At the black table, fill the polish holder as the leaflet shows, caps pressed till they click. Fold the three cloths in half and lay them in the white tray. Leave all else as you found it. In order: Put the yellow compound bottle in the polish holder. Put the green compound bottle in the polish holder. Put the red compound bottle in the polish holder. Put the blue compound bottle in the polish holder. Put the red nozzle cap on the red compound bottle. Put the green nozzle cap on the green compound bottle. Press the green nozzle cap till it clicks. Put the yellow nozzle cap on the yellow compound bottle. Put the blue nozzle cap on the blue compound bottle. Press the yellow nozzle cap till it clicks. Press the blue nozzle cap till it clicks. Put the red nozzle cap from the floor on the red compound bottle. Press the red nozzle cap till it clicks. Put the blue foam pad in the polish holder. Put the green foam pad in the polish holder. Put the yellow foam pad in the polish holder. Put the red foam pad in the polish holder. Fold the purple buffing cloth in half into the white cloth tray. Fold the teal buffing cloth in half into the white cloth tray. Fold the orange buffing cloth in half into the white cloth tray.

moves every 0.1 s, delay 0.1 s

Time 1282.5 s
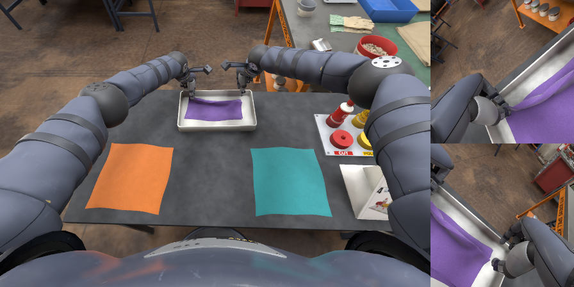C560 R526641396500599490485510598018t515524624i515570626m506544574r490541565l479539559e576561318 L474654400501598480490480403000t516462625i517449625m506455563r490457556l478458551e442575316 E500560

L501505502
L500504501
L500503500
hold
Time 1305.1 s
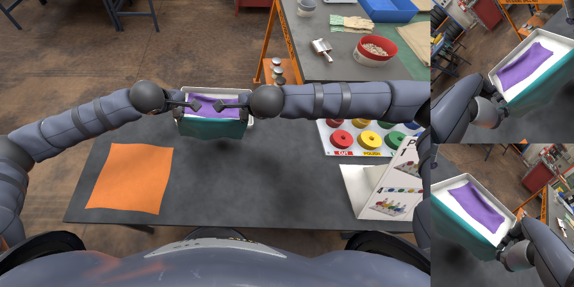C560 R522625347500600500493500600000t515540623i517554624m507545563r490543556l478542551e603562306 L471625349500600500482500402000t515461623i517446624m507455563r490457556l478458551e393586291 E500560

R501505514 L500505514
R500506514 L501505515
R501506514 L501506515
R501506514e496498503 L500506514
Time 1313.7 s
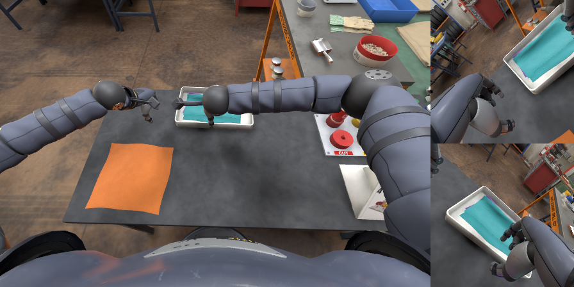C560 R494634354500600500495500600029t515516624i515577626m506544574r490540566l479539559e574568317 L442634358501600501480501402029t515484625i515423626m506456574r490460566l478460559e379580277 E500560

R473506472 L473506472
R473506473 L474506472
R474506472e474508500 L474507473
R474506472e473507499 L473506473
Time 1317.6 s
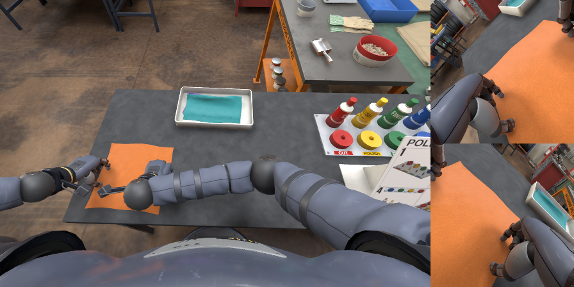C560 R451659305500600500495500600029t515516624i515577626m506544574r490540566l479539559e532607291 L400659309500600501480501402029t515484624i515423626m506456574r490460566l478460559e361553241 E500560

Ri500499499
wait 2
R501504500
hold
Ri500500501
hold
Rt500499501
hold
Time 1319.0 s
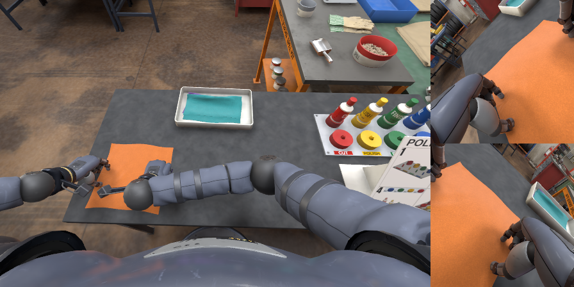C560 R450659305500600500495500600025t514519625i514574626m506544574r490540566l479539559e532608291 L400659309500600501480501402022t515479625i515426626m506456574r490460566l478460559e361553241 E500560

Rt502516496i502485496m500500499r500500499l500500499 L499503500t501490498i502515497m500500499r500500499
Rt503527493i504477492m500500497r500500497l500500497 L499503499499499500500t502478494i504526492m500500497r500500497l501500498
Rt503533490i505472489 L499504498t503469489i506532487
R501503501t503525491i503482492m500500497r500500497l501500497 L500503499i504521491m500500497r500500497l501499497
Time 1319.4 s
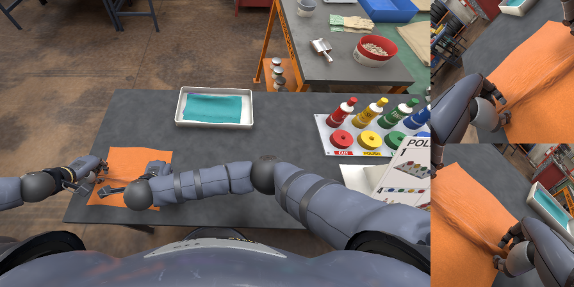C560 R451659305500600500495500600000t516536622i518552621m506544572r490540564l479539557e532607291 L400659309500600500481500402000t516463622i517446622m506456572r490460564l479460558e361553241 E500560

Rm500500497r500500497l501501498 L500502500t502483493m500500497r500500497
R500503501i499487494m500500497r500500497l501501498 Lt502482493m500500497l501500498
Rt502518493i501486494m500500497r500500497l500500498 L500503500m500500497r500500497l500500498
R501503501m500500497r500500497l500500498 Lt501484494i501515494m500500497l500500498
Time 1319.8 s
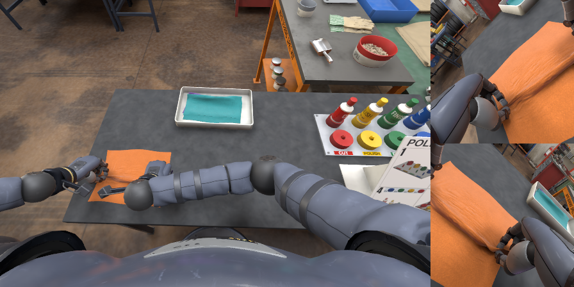C560 R451660305500600500495500600000t515538621i519552621m506544569r490540561l479540555e532608291 L400660309500600500481500402000t517461622i518446622m506456568r490460561l479460555e361553241 E500560

R501504501t502516495i500487495m500500497l500500498 Lt500488496i500512496m500500497r500499497l500500498
Rt502513497i500490497m500500497r500501498l500501498 L500504500t500492498i501508498m500500497l500499498
Rt502508498i501494499m500500497r500501498 Lt500495499i501505499m500500497r500499498l500499498
Rt502505499i501497500m500501498l500501499 Lt500497500i500502500m500499498r500499498l500499498
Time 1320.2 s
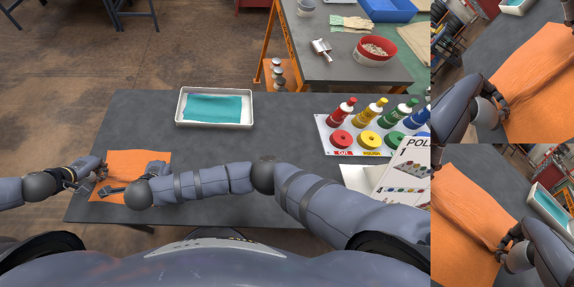C560 R450659305499600500495500600000t514538622i517553623m506544565r490540558l479541552e532608291 L400659309500600501481501402000t516462622i517446623m506456565r490459558l478459553e361553242 E500560

Rt501503500i500498500r499501499l500501499 Lt500499500i500500501r500499499
Rt501501500i499500500r499502499 Lt500501501i500499501m500500501r500498500l501500500
Rt500499501i499501501m500500502r500502501l500500501 Lt500502501i500498501m500500503r500499502l501501502
Ri500501501m500499503r500500502l501499502 Lm500501504r500500503l501501503
Rt501498501i500502501m500499504r500499503l501499503 Lt499503501i499497501m500501504r500501504l500501503
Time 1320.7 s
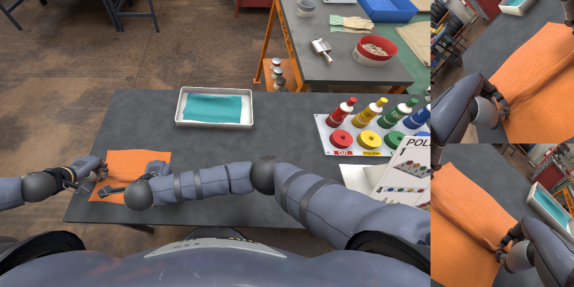C560 R450659305499600500495500600000t515539623i517554624m506545564r490542557l478542552e532608291 L400659309500600501481501402000t516462623i517446624m507456565r490458558l479459552e361553242 E500560

Rt501500500i499500500m500499504r500499504l501499503 Lt500501501i500499501m500501504r500501503l500501503
R501505501t501508498i501492497m500500503r500500502 L499504500t501493498i501507498m500500502
R501504501t502518493i503483492m500501500r500501500 Lt502483494i503516493m500499499r500500499l501500500
Rt503523490i504478489m500500497r500501497l500501498 L500503500t502477490i504522489m500500497r500500497l500499498
R501503501t503523490i504477489m500500497 L500503500m500500497
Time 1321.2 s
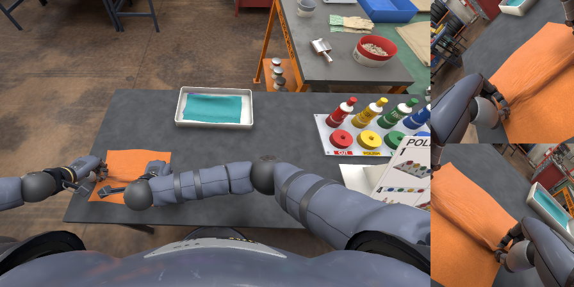C560 R450659305500600500495500600000t515539623i517554624m506544568r490542561l479540555e532608291 L400659309500600501481501402000t516462623i517446624m507456569r490459561l479460556e361553242 E500560

Rm500500497 Lt502477490i503523489m500500497r499499497l500499498
Ri504477488m500501497r500501497l500501498 Lm500500497l500499498
Rt503524490i504476488 Lt502476489m500499498r500499498l500499498
R501504501t503524489 Li504523488m500499498r500499498
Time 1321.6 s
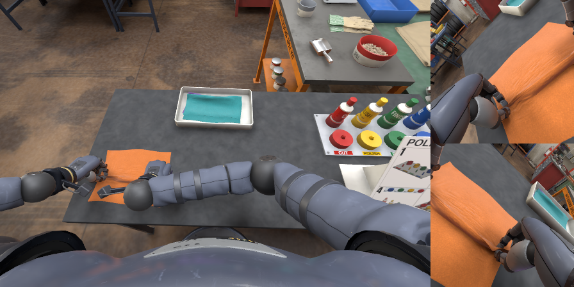C560 R450659305500600500495500600000t515539623i517553624m506544564r490542558l478541552e532608291 L400659309500600501481501402000t516462623i517447624m507456565r490458558l478459553e361553241 E500560

Ll500500499
Rt503525489
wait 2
R502502501 L499502500
R502500502e502504496 L499500500
R501497502i505475487 L499497500
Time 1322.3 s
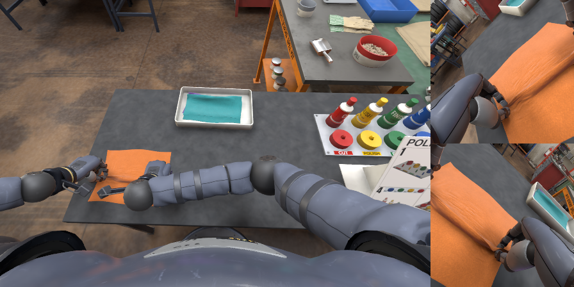C560 R450659305500600500495500600000t515539623i516554625m506545563r490543556l478542551e532608291 L400659309500600501481500402000t516462623i517447624m507455563r490457556l478458551e361553241 E500560

R501495500 L500495500t503475489
R500492500 L500492501
R500491500 L501490500i505524488
R500490500 L501490500
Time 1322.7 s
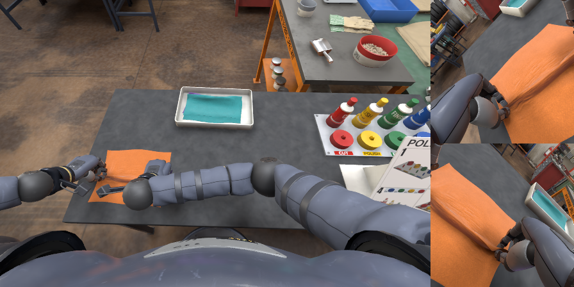C560 R451657305500600500495500600000t515539623i517554625m506545563r490543556l478542551e533608290 L400657309500600500481500402000t516462623i517447624m507455563r490457556l478458551e361551240 E500560

R500491500e501502498 L500491500
R500492500 L500492500
R501493500 L500493500
R500494500 L500494500
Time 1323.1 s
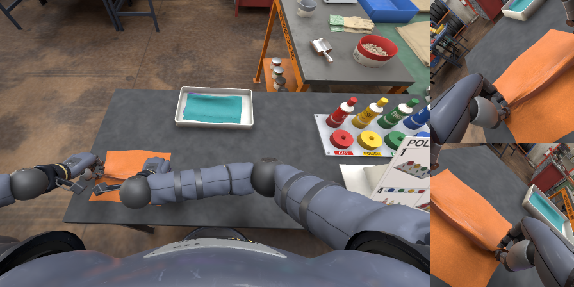C560 R451653305500600500495500600000t515539623i517554625m506545563r490543556l478542551e533608290 L400653309500600500481500402000t515462623i517447624m507455563r490457556l478458551e361548239 E500560

R500496500 L500496500
L500498500
R500499500
hold
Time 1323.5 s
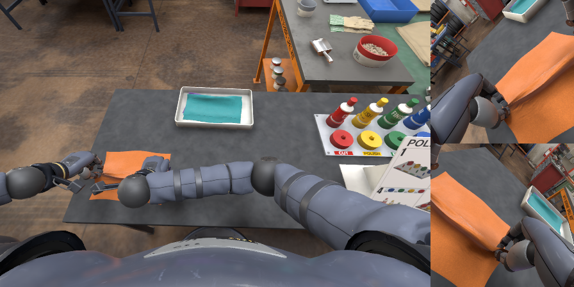C560 R451651305500600500495500600000t515539623i517554625m506545563r490543556l478542551e533608290 L400651309500600500481500402000t515462623i517447624m507455563r490457556l478458551e361547239 E500560

hold
R501496500 L501496500
R502492501 L501492501
R502487502 L502487501
R502484502 L502484501
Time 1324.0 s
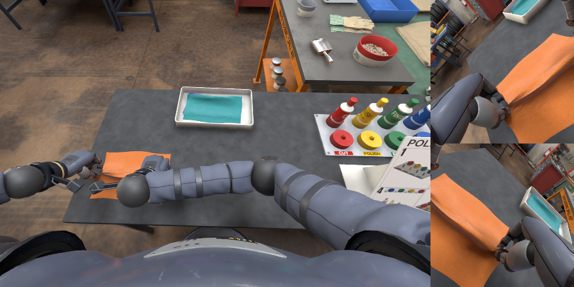C560 R451649305500600500495500600000t515539623i517554625m506545563r490543556l478542551e533608290 L401649309500600500481500402000t515462623i517447624m507455563r490457556l478458551e361546238 E500560

R503480502 L503481503
R504479504 L505479504
R507480506 L506479506499501500500
R509481508 L508481508
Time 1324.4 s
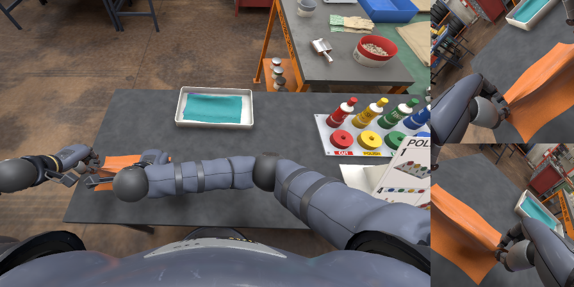C560 R452641307500600500495500600000t515539623i517554625m506545563r490543556l478542551e533606293 L402641310500600500481500402000t515462623i517447624m507455563r490457556l478458551e362541237 E500560

R511483510e509492511 L510483510
R511484512e510487516 L512484511
R512485513e512483519 L513485512
R513486513e513481520 L513486513
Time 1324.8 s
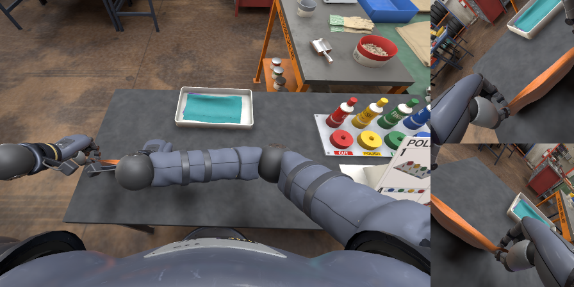C560 R456634311500600500495500600000t515539623i517554625m506545563r490543556l478542551e536602298 L406634314500600499480499402000t515462623i517447624m507455563r490457556l478458551e362540237 E500560

R513486512e514480519 L513486513
R514487512e514480518 L514487513
R515488512e516479518 L515488512
R516490512e518479517 L516490512
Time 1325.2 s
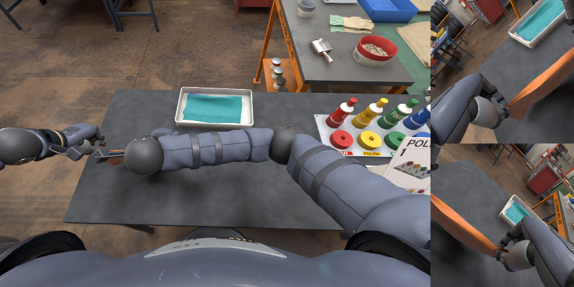C560 R462628316500600500495500600000t515539623i517554625m506545563r490543556l478542551e542594306 L411628320500600499480499402000t515462623i517447624m507455563r490457556l478458551e361544239 E500560

R518491512e520481514 L518491512
R519493511e521488509 L519493511
R520496510e521494505 L520495510
R521498509e523497503 L521497509501499500500
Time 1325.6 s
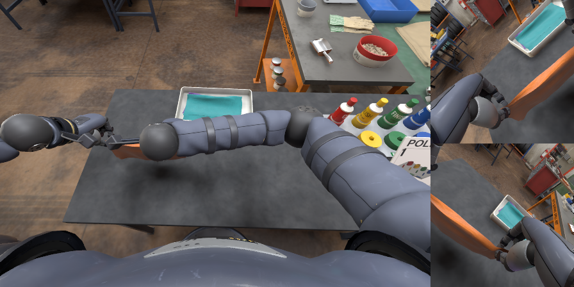C560 R470624321500600500495500600000t515539623i517554625m506545563r490543556l478542551e550586311 L419624325500600499480499402000t515462623i517447624m507455563r490457556l478458551e362553244 E500560

R521498509500499500500e524497502 L521499508
R521499508e524498501 L521499508
R522500508e524498500 L521500507
R522501508 L522500507
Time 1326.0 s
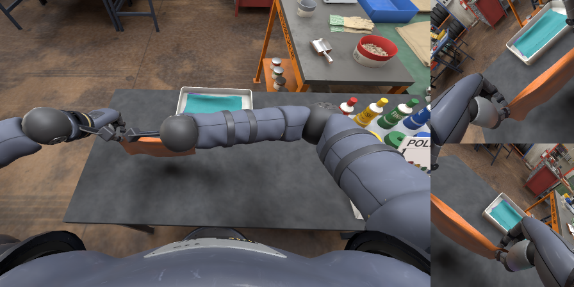C560 R479623325500600500494500600000t515539623i517554625m506545563r490543556l478542551e560585312 L428623328500600500481500402000t515462623i517447624m507455563r490457556l478458551e364563250 E500560

R521500508 L522500508
R521500508 L521500508
R522500508 L521500508
R522500508 L521500507
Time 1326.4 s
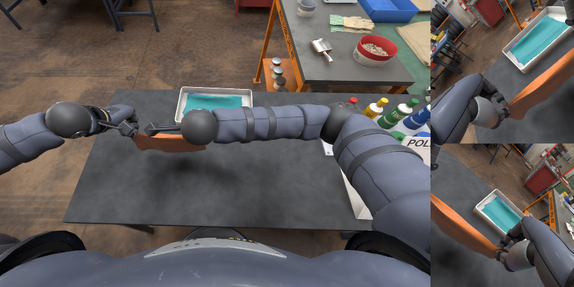C560 R488623329500600500494500600000t515539623i517554625m506545563r490543556l478542551e570584312 L437623332500600500481500402000t515462623i517447624m507455563r490457556l478458551e368574258 E500560

R521500508 L521500508e513515520
R521500508 L522500508
R522500508e523493495 L522500508
R522500508e523492495 L521500507
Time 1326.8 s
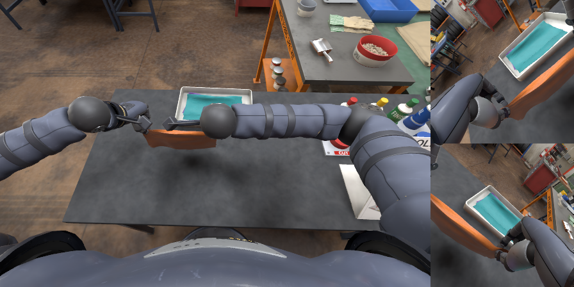C560 R497623332500600500494500600000t515539623i517554625m506545563r490543556l478542551e580583310 L446623335500600500481500402000t515462623i517447624m507455563r490457556l478458551e374581267 E500560

R521500508500499500500 L521500507
R521500508 L521500507500499500500
R521500508e521500490 L521499508
R522500508e520501489 L521500508
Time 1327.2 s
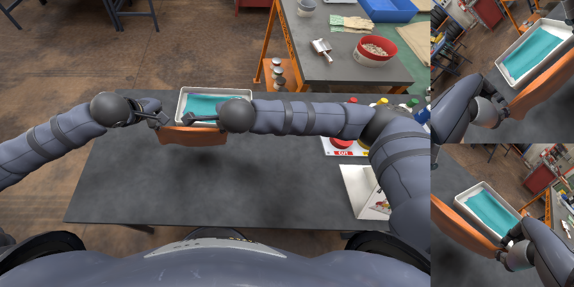C560 R506623336500600500493500600000t515539623i517554625m506545563r490543556l478542551e589580307 L455623339500600500482500402000t515462623i517447624m507455563r490457556l478458551e381587275 E500560

R522500508 L522500508
R521500507 L521500507
R519500507 L519500506
R517500507 L517499506
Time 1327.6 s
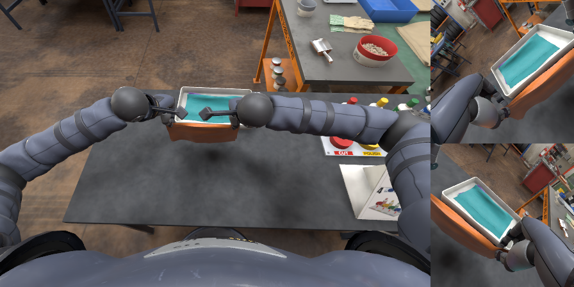C560 R516623339500600500493500600000t515539623i517554625m506545563r490543556l478542551e598580303 L465623342500600500482500402000t515462623i517447624m507455563r490457556l478458551e389592282 E500560

R514500505 L514499505
R510500503 L510500503
R505499502
L501500500
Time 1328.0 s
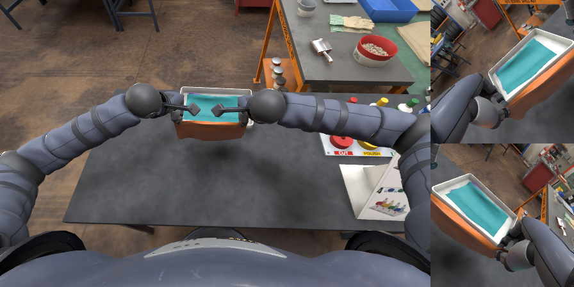C560 R522624342500600500493500600000t515539623i517554625m506545563r490543556l478542551e603578299 L471623344500600500482500402000t515462623i517447624m507455563r490457556l478458551e395594286 E500560

hold
hold
hold
hold
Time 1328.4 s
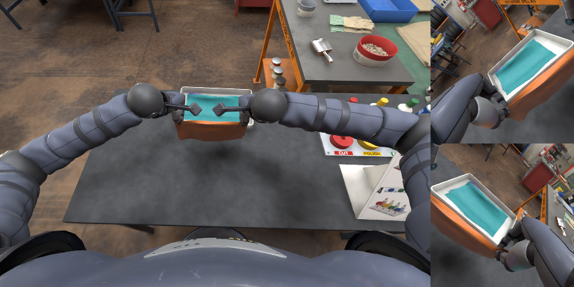C560 R522623342500600500493500600000t515539623i517554625m506545563r490543556l478542551e604578299 L471623344500600500482500402000t515462623i517447624m507455563r490457556l478458551e395594286 E500560

hold
hold
R500501502 L500501503
R500503505 L500502506
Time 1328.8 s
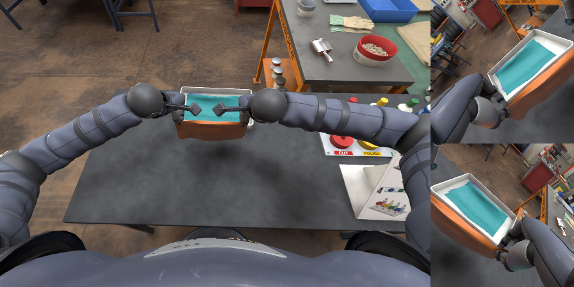C560 R522623342500600500493500600000t515539623i517554625m506545563r490543556l478542551e603578299 L471623344500600500482500402000t515462623i517447624m507455563r490457556l478458551e395594286 E500560

R500505508 L500504508
R500505510 L500505510
R501506512 L501506512
R501507513 L501507514
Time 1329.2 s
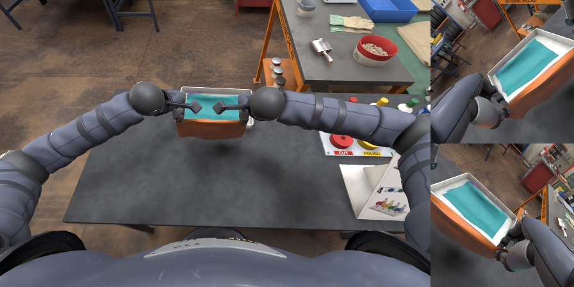C560 R522625345500600500493500600000t515539623i517554625m506545563r490543556l478542551e603579300 L471625348500600500482500402000t515462623i517447624m507455563r490457556l478458551e396594287 E500560

R500507514 L500507514
R500507514e497498503 L500507514
R501507514 L500507514
R501506514 L501507514
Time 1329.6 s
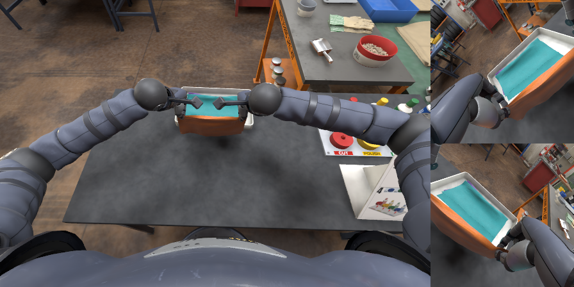C560 R522628351500600500493500600000t515539623i517554625m506545563r490543556l478542551e601579301 L471628354500600500482500402000t515462623i517447624m507455563r490457556l478458551e398595289 E500560

R501507513 L501506514500499500500
R500507513 L500506514
R500507514499500500500 L500507514499500500500
R500507514 L500507514
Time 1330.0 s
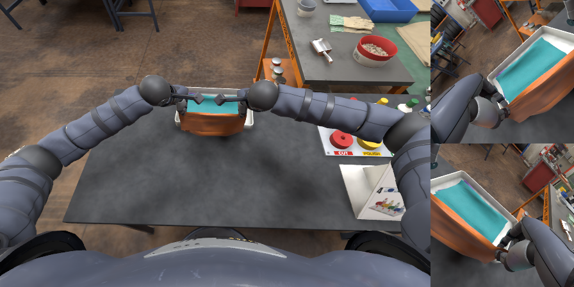C560 R522631357500600500493500600000t515539623i517554625m506545563r490543556l478542551e600580302 L472631360500600500483500402000t515462623i517447624m507455563r490457556l478458551e401595291 E500560

R501507514499500500500 L501507514499500500500
R501507514 L501507514
R501506514499500500500 L501507514499500500500e506497507
R501506514498500500500 L500507514
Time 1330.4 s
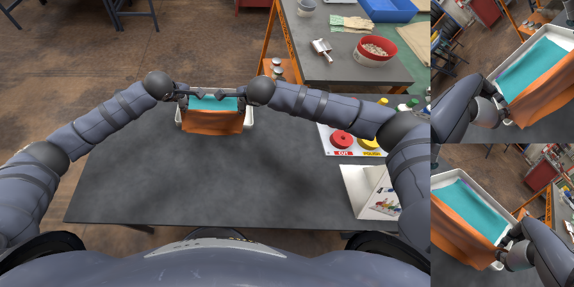C560 R523635363500600498493502600000t515539623i517554625m506545563r490543556l478542551e597580303 L472634366500600498483498402000t515462623i517447624m507455563r490457556l478458551e404595293 E500560

R500507514 L500506514499500500500
R500507514499500501500 L501507514498500500500
R501507514499500500500 L500507514
R501507514498500500500 L501507514499500500500
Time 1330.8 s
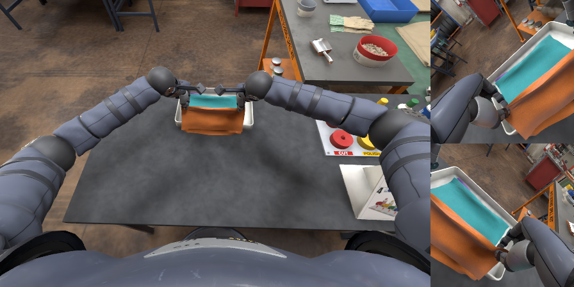C560 R523638369500600495493505600000t515539623i517554625m506545563r490543556l478542551e594581305 L472637372500600495483495402000t515462623i517447624m507455563r490457556l478458551e408594296 E500560

R500507514 L500507514498500500500
R500507514499500500500e492497505 L500507514
R500507514498500500500 L500507514499500500500
R501506514498500500500 L501507514498500500500
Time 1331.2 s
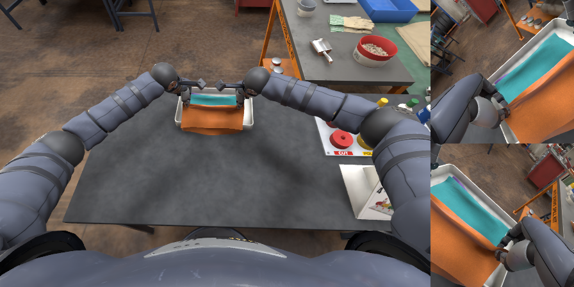C560 R523641375500600493493507599000t515539623i517554625m506545563r490543556l478542551e590581307 L472641378500600493482493402000t515462623i517447624m507455563r490457556l478458551e412594299 E500560

R501507513498500500500 L501507514498500500500
R501507514 L501506514498500500500
R500506514499500501500 L500507514
R500506514498500501500 L500506514498500500500
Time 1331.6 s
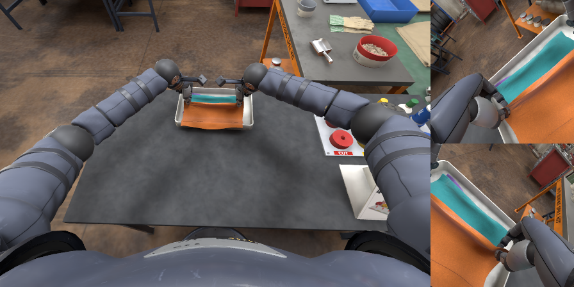C560 R523644381500599490493510599000t515540623i517554625m506545563r490543556l478542551e585581309 L472644384500599489482489402000t515462623i517447624m507455563r490457556l478458551e418592302 E500560

R500506514498500500500 L500507514
R500507514498500500500 L500507514498500500500
R500507515498500500500 L501507514498500500500
R501507514498500500500 L500506514498500501500
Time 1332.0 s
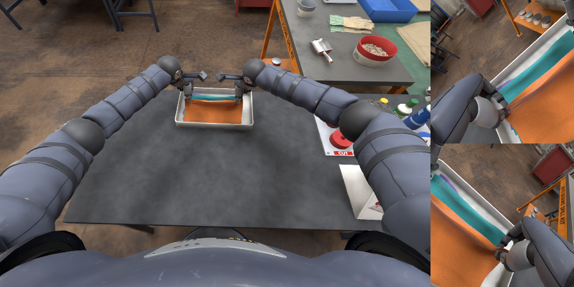C560 R523647388499599487493513599000t515540623i517554625m506545563r490543556l478542551e579581311 L473647390500599486482486403000t515462623i517447624m507455563r490457556l478458551e424591306 E500560

R501506513498500500500 L500506513
R500506511 L500505512499500500500
R500504508499500500500 L501504509
R500503506 L500503506499499500500
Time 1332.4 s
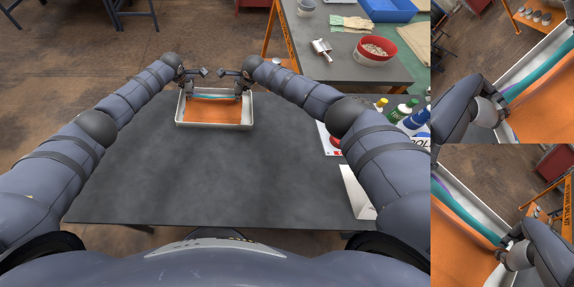C560 R523650393499599483493517598000t515540623i517554625m506545563r490543556l478542551e572581313 L472650396499599483482484403000t515462623i517447624m507455563r490457556l478458551e432588309 E500560

hold
hold
L500499500
L500500500
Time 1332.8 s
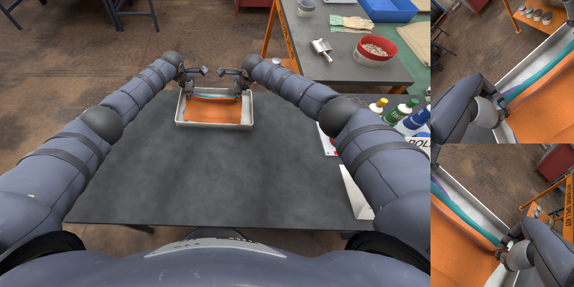C560 R523651395499599483493517598000t515540623i517554625m506545563r490543556l478542551e569581313 L473651398499598482483483403000t515462623i517447624m507455563r490457556l478458551e435586311 E500560

hold
hold
R500500501i505475488 L500500501
R500500503t502516493i503484492m500500502r500499502l501499501 L500499502t502483493i503515493m500500502r500501502l501500501
R500499503t501500499i500501498m500498504r500498506l500499503 L500499503t500499499i500499499m500500504r500502507l501503503
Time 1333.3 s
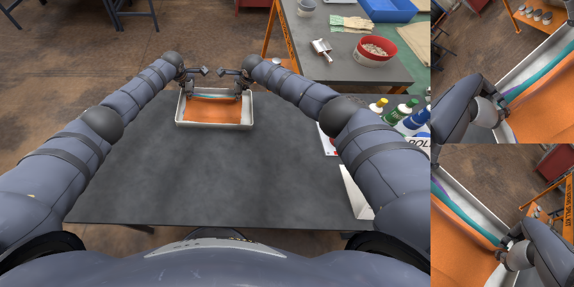C560 R523651395499599483493517598000t515539623i516554625m506545563r490543556l478542551e569581313 L473651398499598482483483403000t515462623i517447624m507455563r490457556l478458551e436586311 E500560

R500499503t500488501i499513501m500500507r500498505l501497506 L500499503t499511501i498487501m500501508r500502506l501502507
R500499503t500485502i498514501m500500505r500499507l501498506 L500500503t499513501i497485501m500501506
R500499503i499513502m500500503l500499505 L500499503t499512501i498487501r500500502l500500504
R500499502t500495500i499505500m500500502r500499503l500500502 L500499502t500505500i500495500m499500502r500500502
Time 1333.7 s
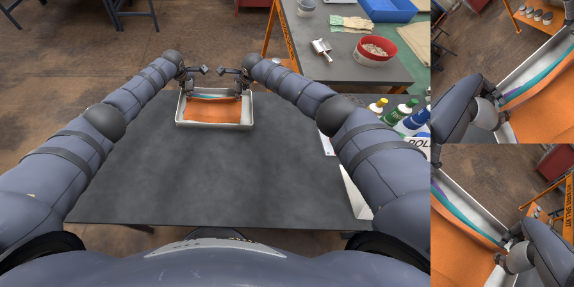C560 R523651396499599483493517598008t515531624i516564625m506544570r490541562l479539557e567581314 L473651399499598482483483403008t515469624i515437625m507456570r490460562l479461557e437585311 E500560

R500500502t500499500i500501500m500500502r500500502l500500501 L500499502t500501500m499500502r500500502l500500501
R500500503i500499500m500500502 L500500502m500500502r500500502
R500499503m500500502 L500500503m500500502r500500502
Ll501500501
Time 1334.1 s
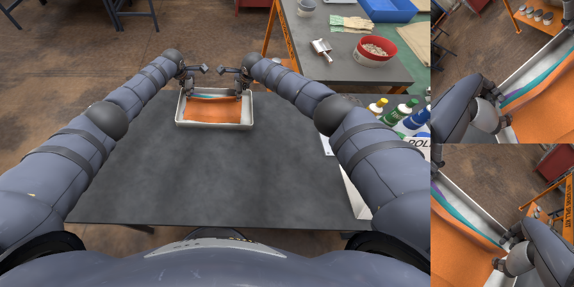C560 R523651397499599483493517598016t515525624i515569626m507544572r490540566l479539559e566580314 L473650400499598482483483403015t515474624i515432625m506456572r490460564l478461559e439584312 E500560

Rm500500502
Lm500500501
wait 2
R500499501 L500498500
R500496502 L500496501
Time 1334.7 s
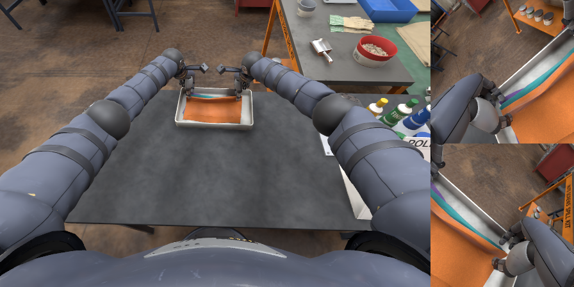C560 R523650398499599483493517598015t515525625i515568626m507544574r490541566l479539559e566580314 L473650401499598483483483403015t515474624i515431625m506457574r490460566l479461560e440584312 E500560

R499493504 L500493503
R499492504 L500491503
R500491503 L500490502501501500500
R501489501501500500500 L500489500
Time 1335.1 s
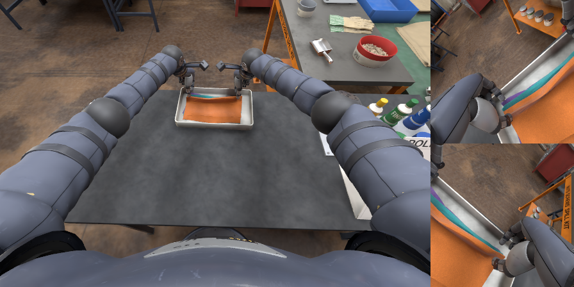C560 R523648399499599483493517598015t515525625i515568626m507544574r490541566l479539559e564579315 L473648402499598482483483403015t515474624i515431625m506457574r490460566l479461560e440582313 E500560

R501488499502500500500 L499489497502500500500
R501488496503500500500 L499488496503500500500
R500488495503500500500 L499489495503500500500
R501488495503501499500e516494499 L499488496503500500500
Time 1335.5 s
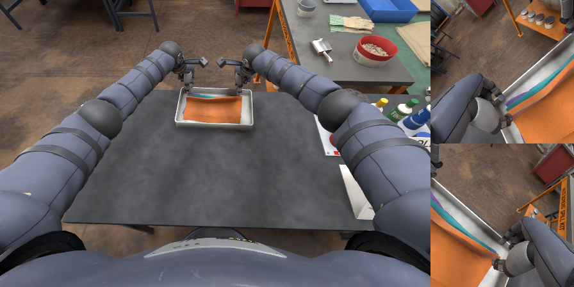C560 R523643399499599486493514599015t515525625i515568626m507544574r490541566l479539559e569578315 L472643401499599486482486403015t515474624i515431625m506457574r490460566l479461560e435583312 E500560

R501489495503501499500 L499489496503500500500e484501497
R501489494502500500500 L499490495502500500500
R501490494502500500500 L499490495502500500500
R500490495502500500500 L500491496502500499500
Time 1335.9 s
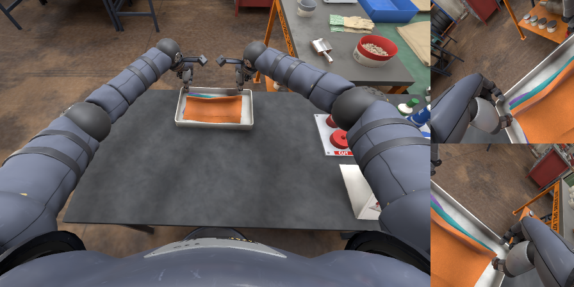C560 R524638397500599490494510599015t515525625i515568626m507544574r490541566l479539559e575575314 L472638399499599490482490402015t515474624i515431625m506457574r490460566l479461560e428584311 E500560

R501493497502500500500 L500492497502500499500
R500495498 L499495498
R500497499
L500499500
